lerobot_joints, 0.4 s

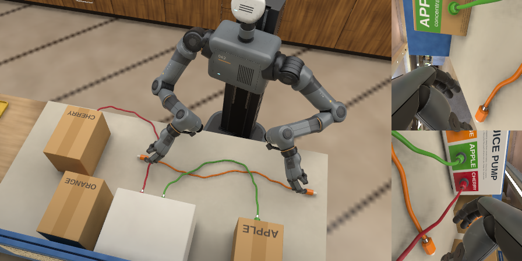R joints 30 27 -40 112 -17 -98 14, 585 -181 83, 22 -68 -70, 97 23 7, 60, tips 17 9 124, 27 85 125, 6 85 125, -13 40 66. L joints -9 56 -9 136 -5 -100 27, 427 441 81, -12 69 -71, -97 -23 -6, 60, tips 17 -9 124, 27 -86 125, 6 -85 125, -13 -40 67. Torso joints 565. Base. Camera 1124 301 1359, -48 -24 -84, -45 89 0
{"right_j1.pos": 29.7, "right_j2.pos": 27.0, "right_j3.pos": -40.4, "right_j4.pos": 112.0, "right_j5.pos": -16.6, "right_j6.pos": -98.3, "right_j7.pos": 14.3, "right_grip.pos": 62, "right_thumb_x.pos": 16.9, "right_thumb_y.pos": 8.7, "right_thumb_z.pos": 123.9, "right_index_x.pos": 27.0, "right_index_y.pos": 84.8, "right_index_z.pos": 124.9, "right_middle_x.pos": 5.6, "right_middle_y.pos": 85.3, "right_middle_z.pos": 124.8, "right_ring_x.pos": -13.1, "right_ring_y.pos": 40.0, "right_ring_z.pos": 66.3, "left_j1.pos": -9.5, "left_j2.pos": 56.3, "left_j3.pos": -8.9, "left_j4.pos": 136.5, "left_j5.pos": -5.3, "left_j6.pos": -99.8, "left_j7.pos": 26.8, "left_grip.pos": 63, "left_thumb_x.pos": 17.1, "left_thumb_y.pos": -8.7, "left_thumb_z.pos": 123.7, "left_index_x.pos": 27.1, "left_index_y.pos": -85.5, "left_index_z.pos": 124.8, "left_middle_x.pos": 5.6, "left_middle_y.pos": -85.3, "left_middle_z.pos": 124.8, "left_ring_x.pos": -13.1, "left_ring_y.pos": -40.1, "left_ring_z.pos": 66.6, "t1.pos": 564.7, "forward.pos": 0.0, "left.pos": 0.0, "turn_left.pos": 0.0}

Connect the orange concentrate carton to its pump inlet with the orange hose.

{"right_j1.pos": 29.9, "right_j2.pos": 26.8, "right_j3.pos": -40.5, "right_j4.pos": 111.8, "right_j5.pos": -16.8, "right_j6.pos": -98.7, "right_j7.pos": 14.4, "right_grip.pos": 62, "right_thumb_x.pos": 17.0, "right_thumb_y.pos": 8.6, "right_thumb_z.pos": 123.9, "right_index_x.pos": 26.7, "right_index_y.pos": 85.0, "right_index_z.pos": 125.4, "right_middle_x.pos": 5.6, "right_middle_y.pos": 85.5, "right_middle_z.pos": 124.8, "right_ring_x.pos": -13.3, "right_ring_y.pos": 40.2, "right_ring_z.pos": 65.6, "left_j1.pos": -10.6, "left_j2.pos": 56.4, "left_j3.pos": -8.3, "left_j4.pos": 136.5, "left_j5.pos": -5.6, "left_j6.pos": -99.1, "left_j7.pos": 26.8, "left_grip.pos": 63, "left_thumb_x.pos": 17.0, "left_thumb_y.pos": -7.6, "left_thumb_z.pos": 124.0, "left_index_x.pos": 27.0, "left_index_y.pos": -85.6, "left_index_z.pos": 124.8, "left_middle_x.pos": 5.6, "left_middle_y.pos": -85.4, "left_middle_z.pos": 124.8, "left_ring_x.pos": -13.2, "left_ring_y.pos": -40.1, "left_ring_z.pos": 66.7, "t1.pos": 564.7, "forward.pos": 0.0, "left.pos": 0.0, "turn_left.pos": 0.0}
